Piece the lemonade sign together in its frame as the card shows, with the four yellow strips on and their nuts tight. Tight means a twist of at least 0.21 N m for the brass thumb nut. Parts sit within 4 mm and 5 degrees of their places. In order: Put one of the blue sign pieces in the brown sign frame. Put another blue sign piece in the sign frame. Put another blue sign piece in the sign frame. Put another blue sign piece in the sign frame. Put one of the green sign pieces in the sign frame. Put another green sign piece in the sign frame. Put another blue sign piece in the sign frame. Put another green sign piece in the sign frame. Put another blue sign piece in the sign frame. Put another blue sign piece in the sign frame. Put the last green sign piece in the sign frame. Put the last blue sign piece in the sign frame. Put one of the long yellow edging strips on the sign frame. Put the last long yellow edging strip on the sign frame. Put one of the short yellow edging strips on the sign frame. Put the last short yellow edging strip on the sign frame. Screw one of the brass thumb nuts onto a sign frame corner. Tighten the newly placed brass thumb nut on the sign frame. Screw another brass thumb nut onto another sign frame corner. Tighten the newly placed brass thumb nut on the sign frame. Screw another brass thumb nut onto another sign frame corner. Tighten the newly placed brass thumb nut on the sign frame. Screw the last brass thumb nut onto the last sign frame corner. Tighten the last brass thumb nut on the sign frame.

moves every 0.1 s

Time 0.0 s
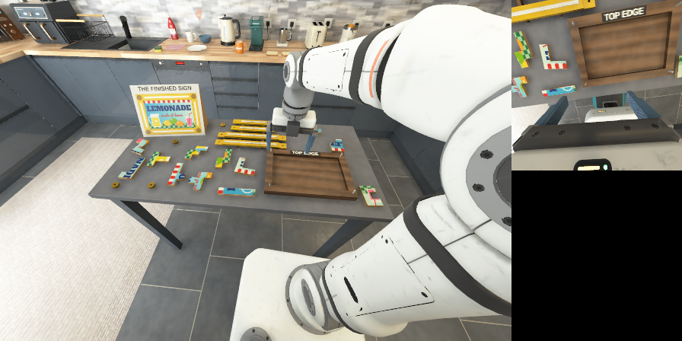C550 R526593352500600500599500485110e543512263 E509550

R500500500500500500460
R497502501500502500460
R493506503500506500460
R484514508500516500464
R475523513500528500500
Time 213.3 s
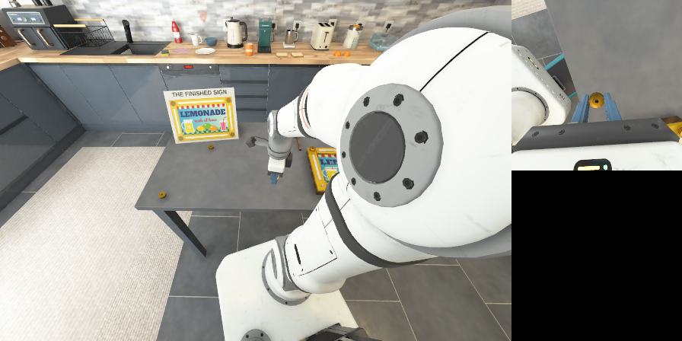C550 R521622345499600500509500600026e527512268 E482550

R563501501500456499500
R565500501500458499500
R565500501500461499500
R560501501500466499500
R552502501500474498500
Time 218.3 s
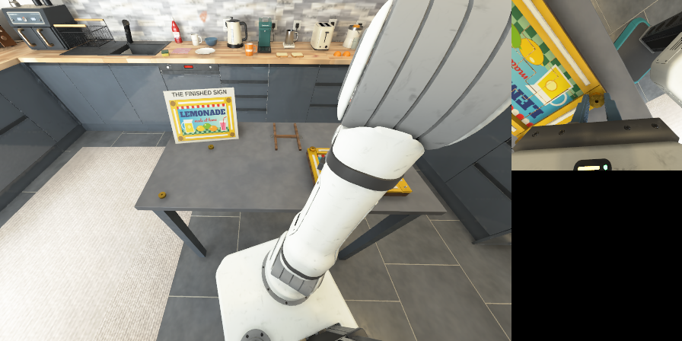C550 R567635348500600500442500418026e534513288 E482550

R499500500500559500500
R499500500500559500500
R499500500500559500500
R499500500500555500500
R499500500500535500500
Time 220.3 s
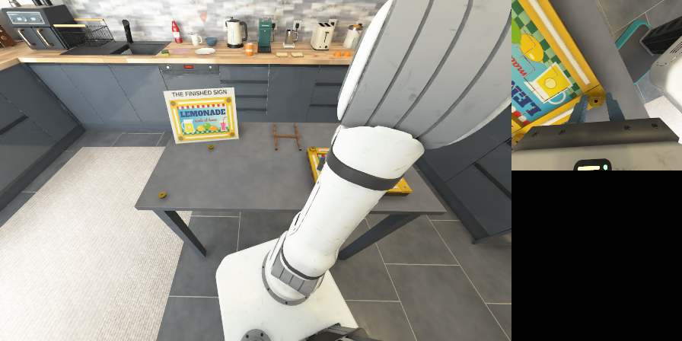C550 R567636348500600500465500406033e534513289 E482550

R500499500500441500500
R500500500500440500500
R500500500500440500500
R500500500500441500500
R500500500500441500500
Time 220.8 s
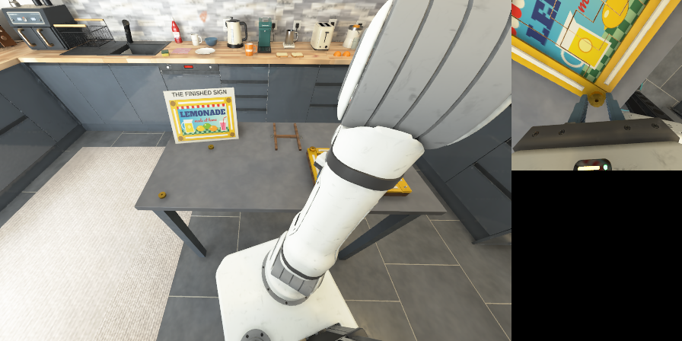C550 R566635348500600500560500420033e534513289 E482550

R500500500500441500500
R500500500500441500500
R500500499500441500500
R500500500500440500500
R500500500500440500500
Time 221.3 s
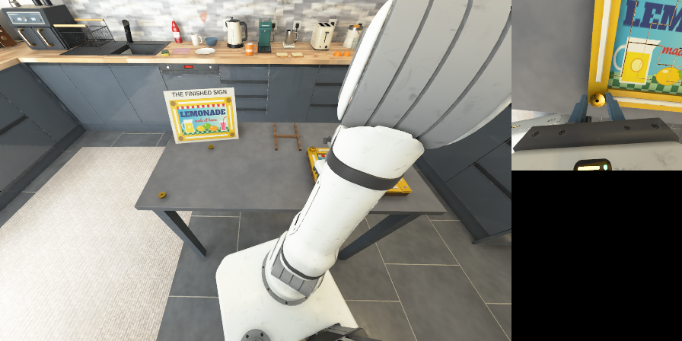C550 R567636348500600500596500529033e534513289 E482550

R500500500500441500500
R500499500500441500500
R500499500500441500500
R500500500500441500500
R500500500500441500500
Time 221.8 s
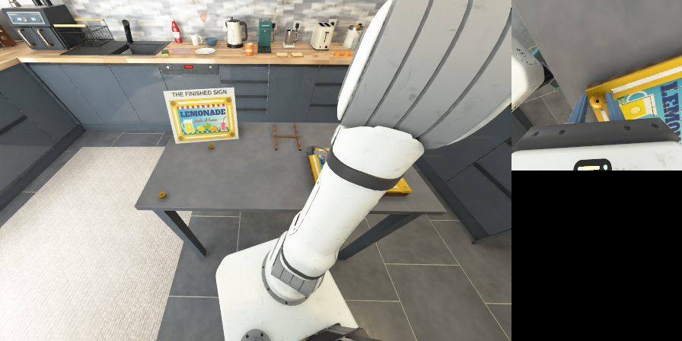C550 R567635348500600500528500596033e534513289 E482550

R500500500500440500500
R500500500500440500500
R500500500500441500500
R500500500500454500466
R500500500500477500500
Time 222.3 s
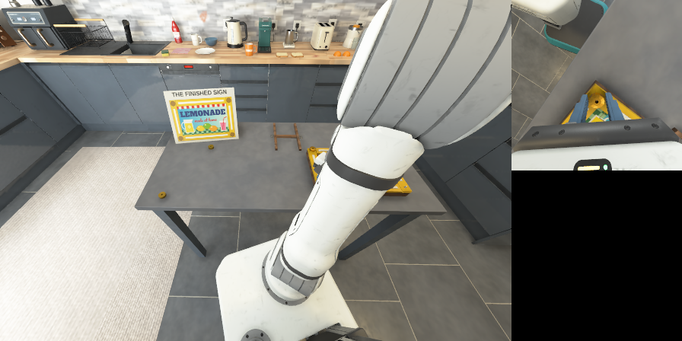C550 R566635348500600500429500570028e534513289 E482550

hold
hold
R500500500500514500500
R500500500500537500500
R500500500500554500500
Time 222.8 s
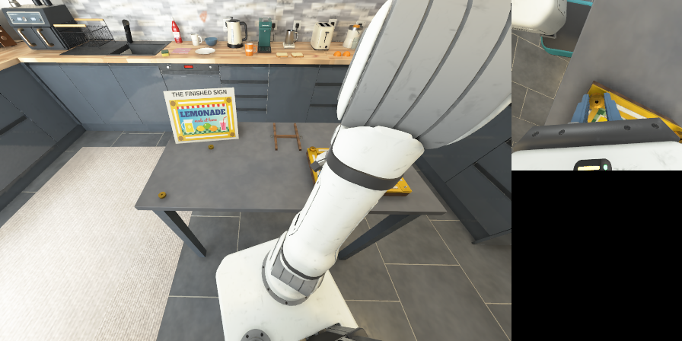C550 R566635348500600500457500590026e534513289 E482550

R501500500500559500500
R501500500500559500500
R501500499500559499500
R501500499500559499500
R501500499500560500500
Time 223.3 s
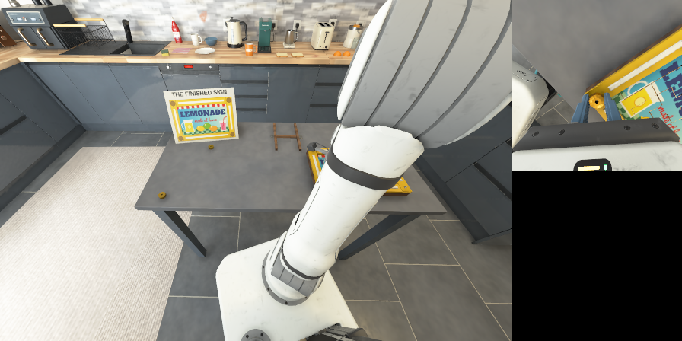C550 R567636348500600500561500579026e534513289 E482550

R500500498500560500500
R500500498500559500500
R500500498500559500500
R500500498499560500500
R499500498499560500500
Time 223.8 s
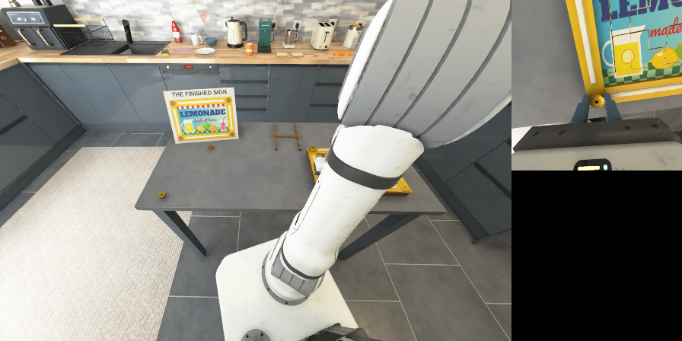C550 R567636348500600500598500480026e534513289 E482550

R499500498499559500500
R499500498500559500500
R499500498500559500500
R498500498499560500500
R498500498499560501500
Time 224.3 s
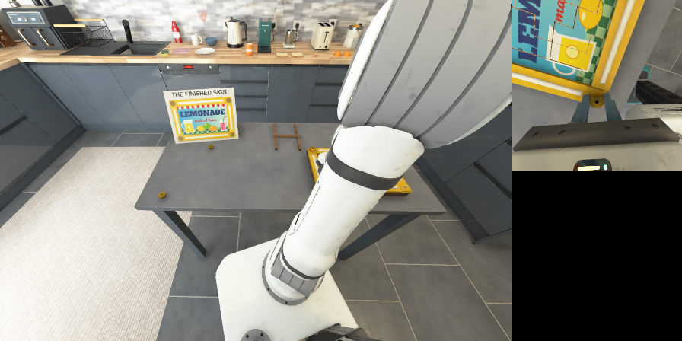C550 R567636348500600500526500404026e534513289 E482550

R498500499500559501500
R498500499500559500500
R498500499500560500500
R498500500500560501500
R498500500500559501500
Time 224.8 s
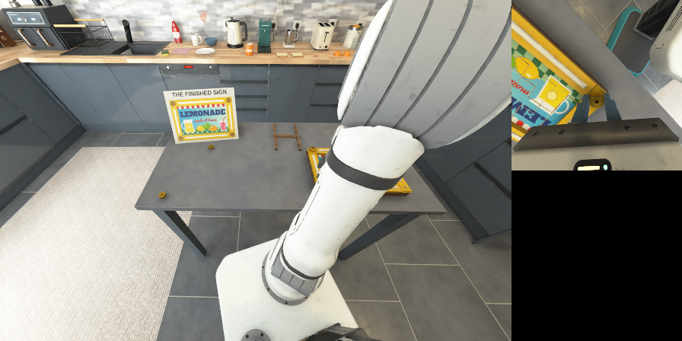C550 R567636348500600500426500433026e534513289 E482550

R498500500500559500500
R499500500500559500500
R499500500500560500500
R499500500500547500500
R499500501500523500500
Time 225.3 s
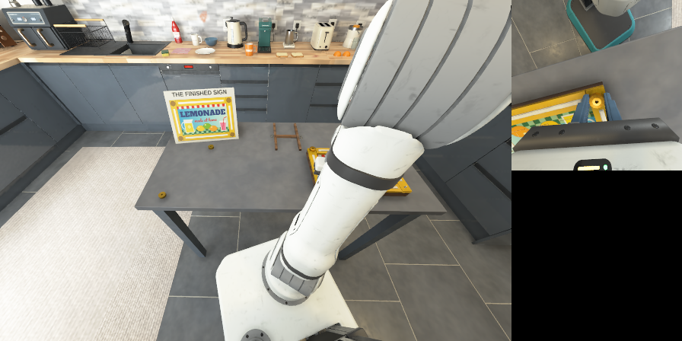C550 R567636348500600500403500523026e534513289 E482550

hold
hold
R500500500500499500514
R500500500500499500507
hold
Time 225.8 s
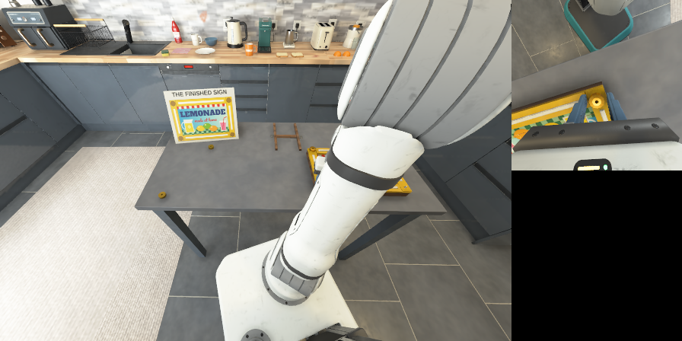C550 R567636348500600500403500524033e534513289 E482550

hold
R500500500500496500500
R500500501500475500500
R500499500500453500500
R500499500501443500500
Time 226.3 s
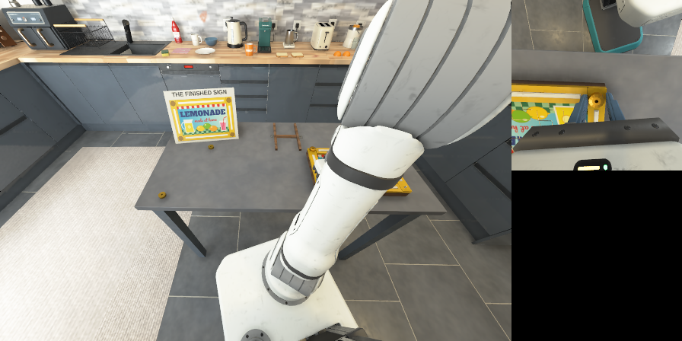C550 R567636348500600500402500478033e534513289 E482550

R500500500501441500500
R500500500500441500500
R500500500499441500500
R500500500500441500500
R500500500500440500500
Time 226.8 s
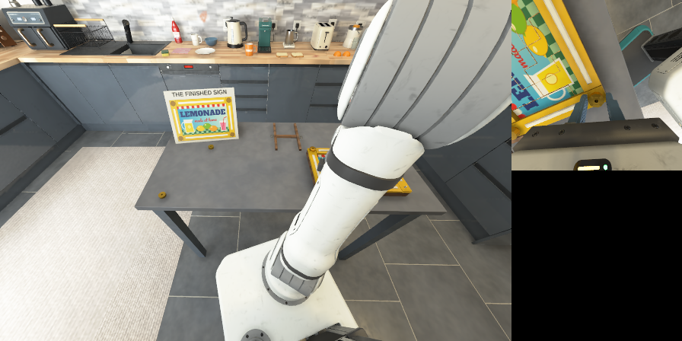C550 R567636348500600501476501403033e534513289 E482550

R500500500500440500500
R500500500500441500500
R500500500500441500500
R500500500500441500500
R500500500499441500500
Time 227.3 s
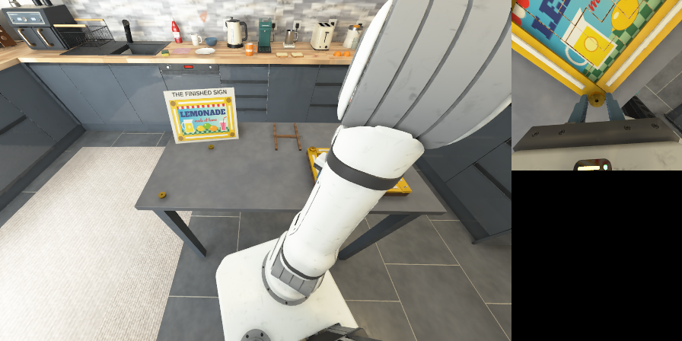C550 R567636348500600501568501427033e534513289 E482550

R500500500499440500500
R500499500500440500500
R500499500500441500500
R500500499500441500500
R500500500500441500500
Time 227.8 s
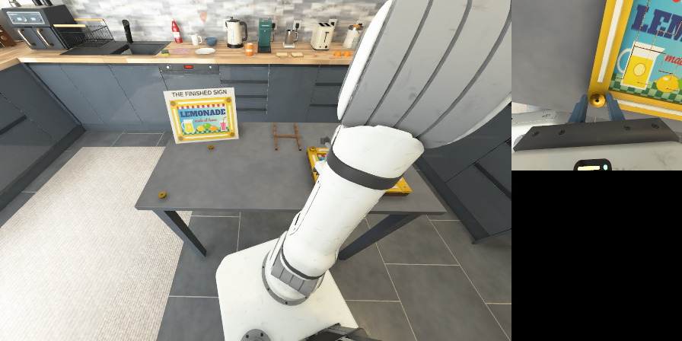C550 R567636348500600500596500529033e534513289 E482550

R500500500500441500500
R500500500500440500500
R500500500500440500500
R500500500500441500500
R500500500500441500500
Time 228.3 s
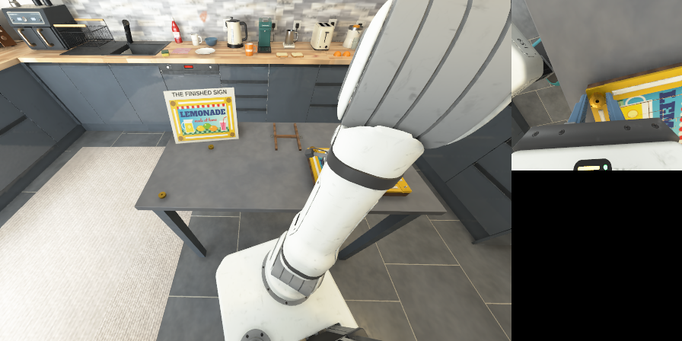C550 R567636348500600500506500600033e534513289 E482550

R500500500500441500500
R500500500500441500500
R500499500500444500466
R500500500500465500500
R500500500500487500500
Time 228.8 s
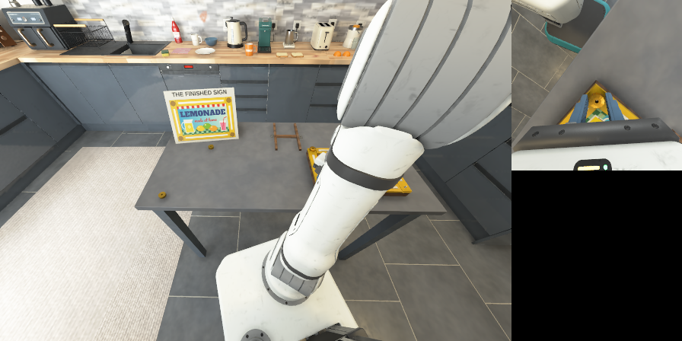C550 R567636348501600500429500571032e534513289 E482550

hold
hold
hold
R500500500500505500500
R500500500500525500500
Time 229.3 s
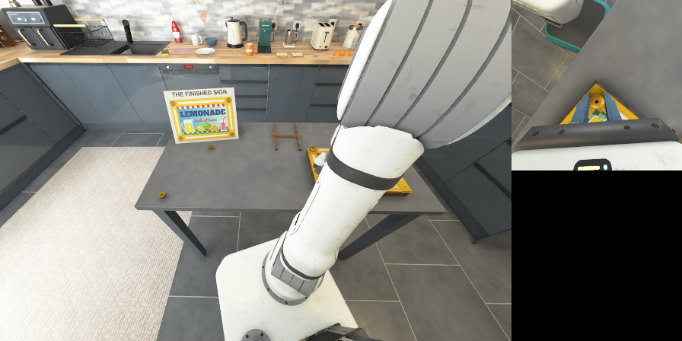C550 R567636348501600500429500571026e534513289 E482550

R500500500500547500500
R500500500500557500500
R500500500500559500500
R501500499500559500500
R501500499500559500500
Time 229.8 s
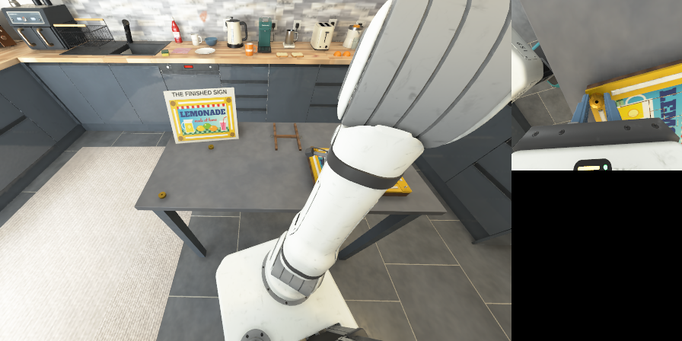C550 R567636348500600500531500595026e534513289 E482550

R500500499500560500500
R500500499500560500500
R500500498500559500500
R500500498500559500500
R500500498500560500500
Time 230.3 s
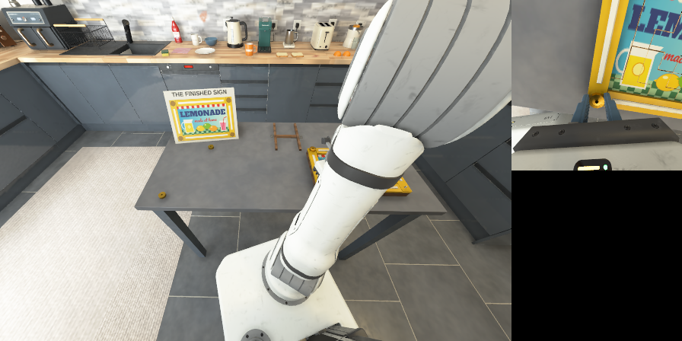C550 R567636348500600500599500514026e534513289 E482550

R500500498499560500500
R499500498499559500500
R499500498499559500500
R499500498500560500500
R499500498500560500500
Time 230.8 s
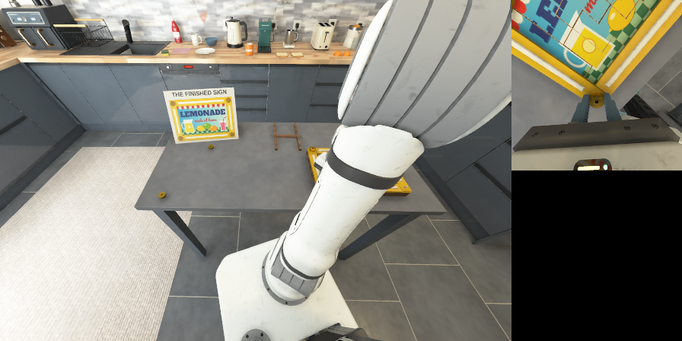C550 R567636348500600501565501424026e534513289 E482550

R498500498499559500500
R498500499499559501500
R498500499500560501500
R498500499500560500500
R498500499500559500500
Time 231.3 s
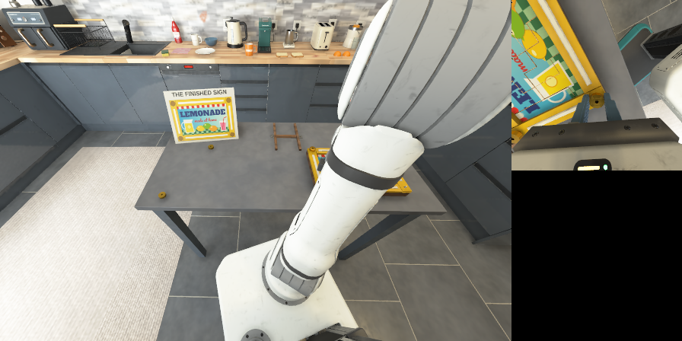C550 R567636348500600500461500408026e534513289 E482550

R498500500500559500500
R498500500500560500500
R499500500500560500500
R499500500500559500500
R499500500500555500500
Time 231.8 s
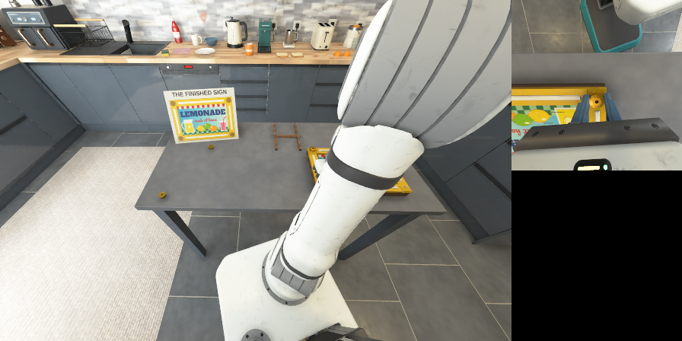C550 R567636348500600500400500493026e534513289 E482550

R499500500500535500500
hold
R500500500500502500500
hold
R500500500500500500514
R500500500500500500507
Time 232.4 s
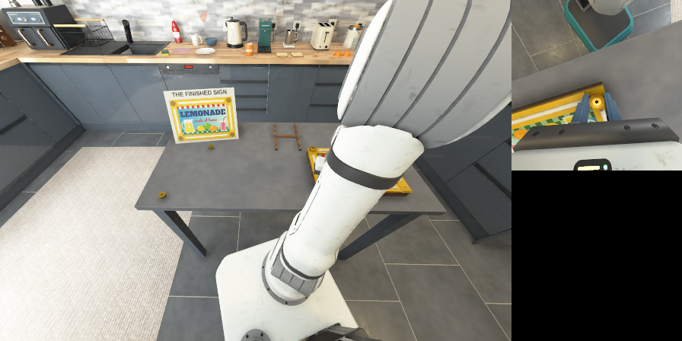C550 R567636348500600500403500524026e534513289 E482550

hold
hold
R500499500500496500500
R500499500500475500500
R500500500500453500500
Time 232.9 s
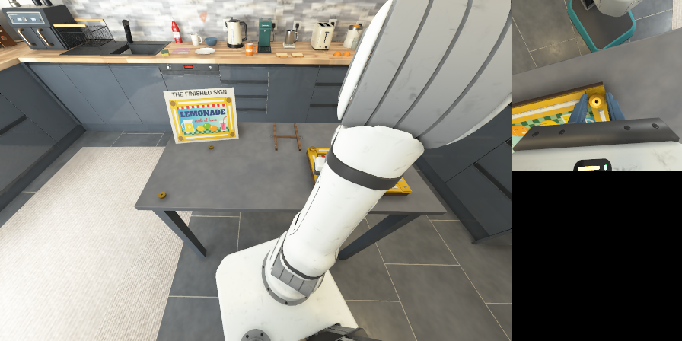C550 R567636348500600500400500509033e534513289 E482550

R500500500500443500500
R500500500500441500500
R500500500500441500500
R500500500500441501500
R500500500500440501500
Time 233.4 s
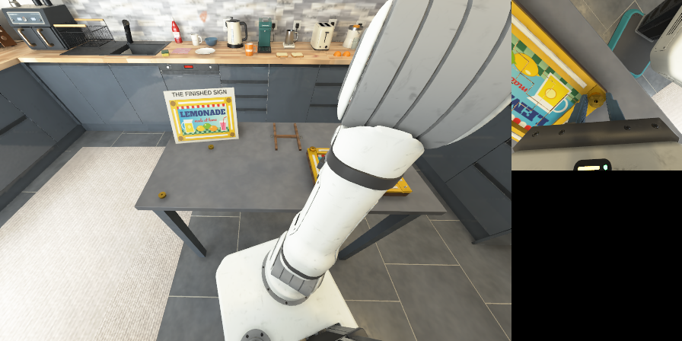C550 R567636348500600500445500416033e534513289 E482550

R500500500500440500500
R500500500500441500500
R500500500500441500500
R500500500500441500500
R500499500500441500500
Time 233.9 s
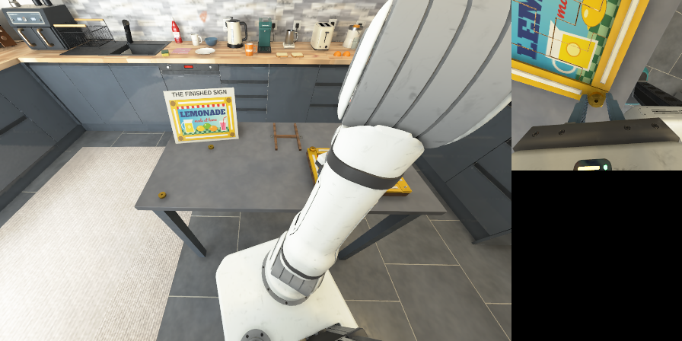C550 R567636348500600500551500414033e534513289 E482550

R500499500500440500500
R500500500500440500500
R500500500500441500500
R500500500500441500500
R500500500500441500500
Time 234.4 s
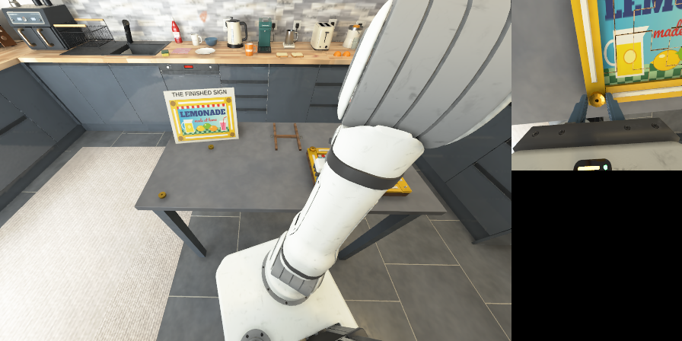C550 R567636348500600500600500507033e534513289 E482550

R500500500500441500500
R500500500500440500500
R500500500500440500500
R500500500500441500500
R500500500500441500500
